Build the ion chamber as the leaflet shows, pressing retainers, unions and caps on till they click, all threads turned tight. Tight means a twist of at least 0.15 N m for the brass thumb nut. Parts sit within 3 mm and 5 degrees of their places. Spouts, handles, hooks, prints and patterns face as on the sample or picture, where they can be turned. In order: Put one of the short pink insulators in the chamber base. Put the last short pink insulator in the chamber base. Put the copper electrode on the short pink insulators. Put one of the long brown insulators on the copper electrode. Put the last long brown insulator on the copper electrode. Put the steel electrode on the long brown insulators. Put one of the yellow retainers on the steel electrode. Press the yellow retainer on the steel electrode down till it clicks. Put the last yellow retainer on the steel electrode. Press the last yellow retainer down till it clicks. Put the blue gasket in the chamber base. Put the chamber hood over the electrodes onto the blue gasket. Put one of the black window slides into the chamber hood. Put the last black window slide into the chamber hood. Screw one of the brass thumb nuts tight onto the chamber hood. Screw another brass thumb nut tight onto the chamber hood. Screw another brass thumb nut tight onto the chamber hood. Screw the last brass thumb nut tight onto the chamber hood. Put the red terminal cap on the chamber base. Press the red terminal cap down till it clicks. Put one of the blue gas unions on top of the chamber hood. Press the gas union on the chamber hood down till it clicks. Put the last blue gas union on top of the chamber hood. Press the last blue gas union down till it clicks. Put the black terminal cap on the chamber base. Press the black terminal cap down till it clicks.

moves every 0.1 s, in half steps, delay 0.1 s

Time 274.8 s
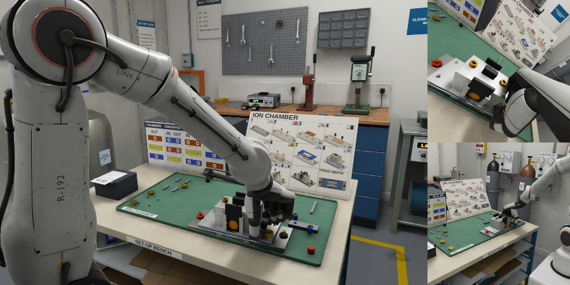C515 R527613429501600501550499586010t524544655i525590657m509561606r486557594l470555584e450491341

R534500473
R534500494
R520498518
R490500528
R468498526
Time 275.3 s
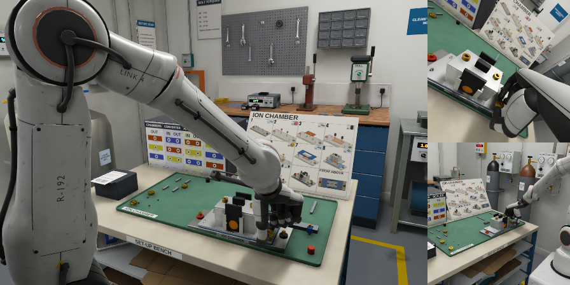C515 R531613426500600501550499587012t524542655i525590657m509561606r486557594l470555584e452492342

R464498508
R480498482
R509500470
R532500474
R534500494
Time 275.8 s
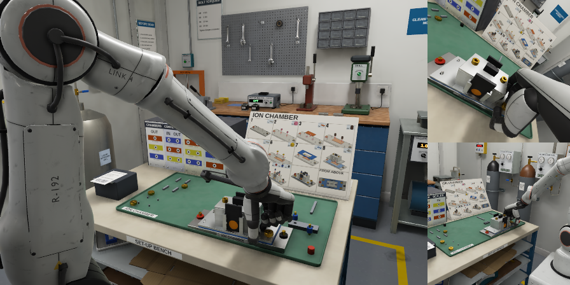C515 R527613426501600501550499586010t524544655i525590657m509561606r486557594l470555584e449491340

R520498518
R489500526
R468498526
R464498506
R478498483
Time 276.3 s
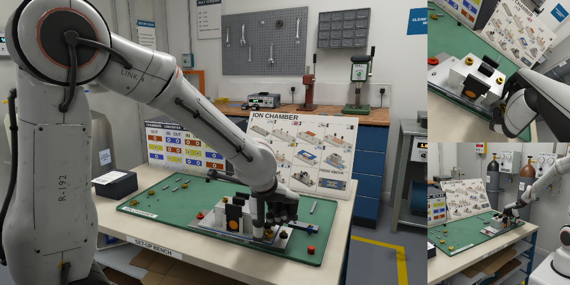C515 R528613429500600501550499586011t524543655i525590657m509561606r486557594l470555584e451492342

R509500468
R534500473
R535500496
R520500518
R489500526
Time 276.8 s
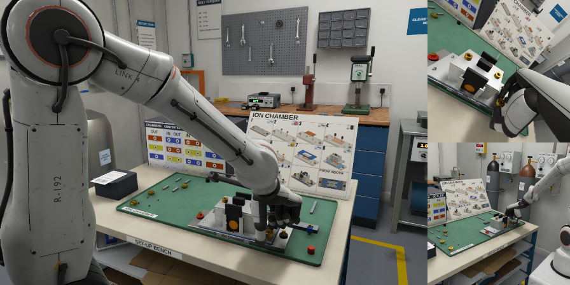C515 R531613425500600501550499587010t524544655i525590657m509561606r486557594l470555584e451492342

R466498527
R463498509
R480498482
R509498468
R534498473
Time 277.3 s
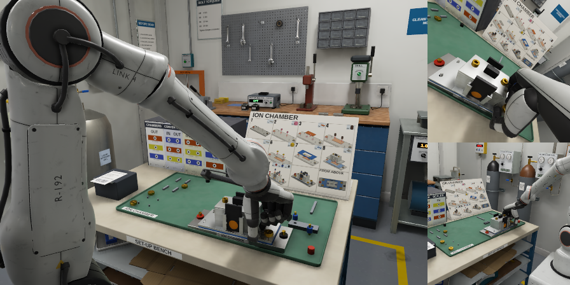C515 R526613428501600501550499586010t524544655i525590657m509561606r486557594l470555584e449491341

R534500494
R520500518
R490500528
R466498527
R464498506
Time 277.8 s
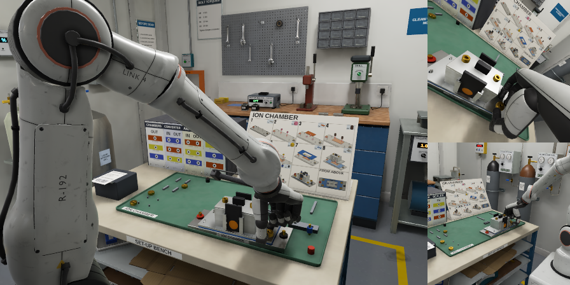C515 R531613427500600501550499587014t524541656i525590657m509561606r486557594l470555584e452492343

R480500482
R509500470
R532498474
R521500493
R499500513
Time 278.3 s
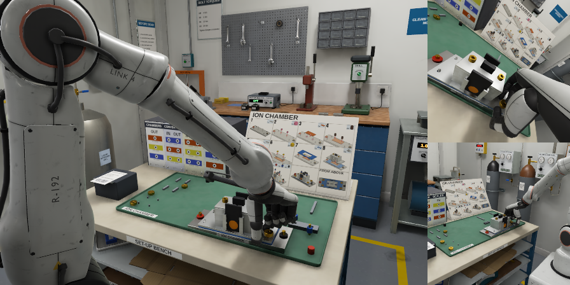C515 R529613425501600501550499586010t524544655i525590657m509561606r486557594l470555584e449491341

R489500515
R496498506
R500498500
hold
R502498499
R513498499
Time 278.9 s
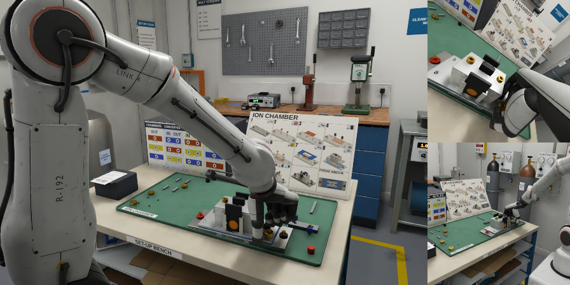C515 R529613427501600501550499586010t524544655i525590657m509561606r486557594l470555584e450492342

R520498501
R498500510
R473498518
R466498506
R478500483
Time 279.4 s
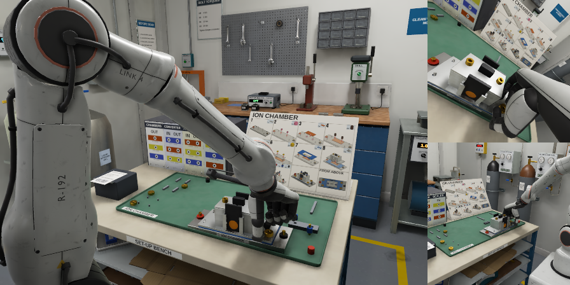C515 R528613429501600501550499586011t524544655i525590657m509561606r486557594l470555584e451492342

R509500470
R534498473
R536498494
R519500516
R489500526
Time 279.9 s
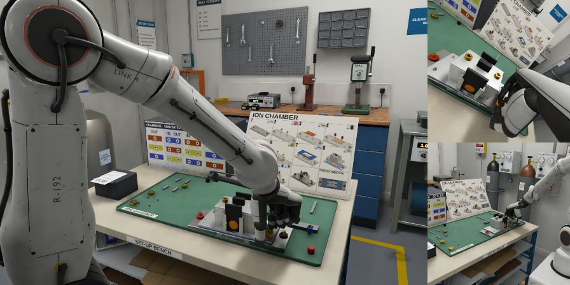C515 R531613425501600501550499587010t524544655i525590657m509561606r486557594l470555584e451492341

R466498527
R464498508
R480500482
R509500468
R530498473501498502500
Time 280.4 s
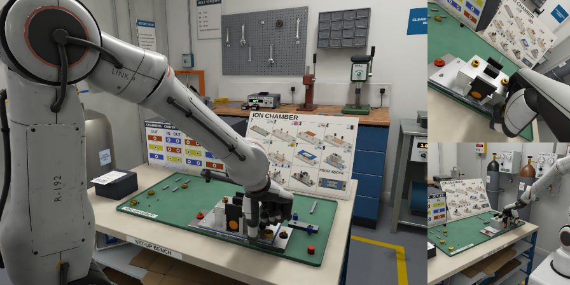C515 R526613427501600501550499586010t524544655i525590657m509561606r486557594l470555584e449491340

R520498496501488502500
R502500514500478500500
R493500516499474498500
R496500506500474500500
R500500500500474500500
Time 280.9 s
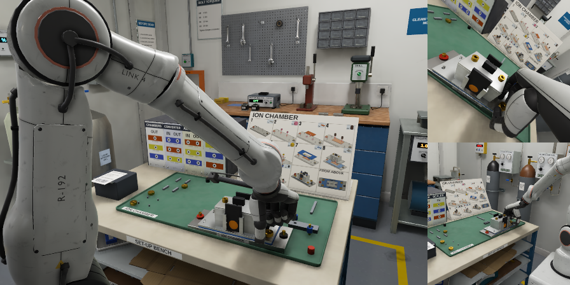C515 R529613427501600501538499592010t524544655i525590657m509561606r486557594l470555584e452492342

R499502498500478500500
R498502501501486502500
R496502500
R496502500
hold
